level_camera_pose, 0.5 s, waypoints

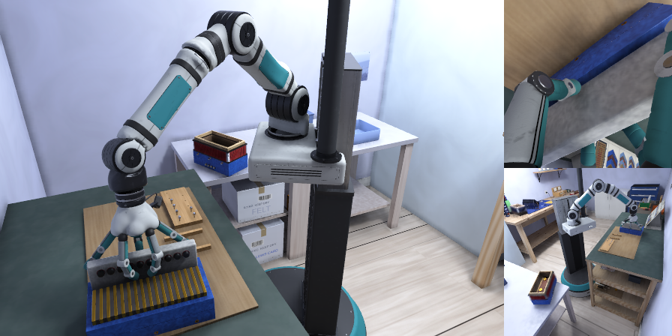R -248 564 655, 7 97 -22, 32 -23 -92, 41, tips 0 -28 146, 113 -37 129, 18 24 146, -17 23 146, -112 -36 130. Base. Camera 1510, 0 44 90, 100 1 0
R438641414507597478532477408041t500500500i500500500m500500500r500500500l500500500 B500500500

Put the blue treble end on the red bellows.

R438641414507597478532477408026t500508500m496493500r505493500l499500498
